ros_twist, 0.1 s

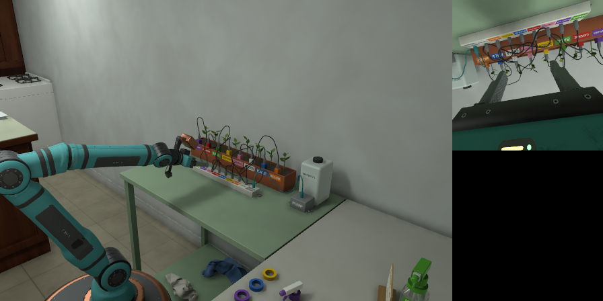R 526 35 154, 90 13 -41, -14 99 0, 79. Base. Camera -296 -1232 816, 57 73 -37, 79 -61 1

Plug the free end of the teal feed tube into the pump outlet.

finished: true
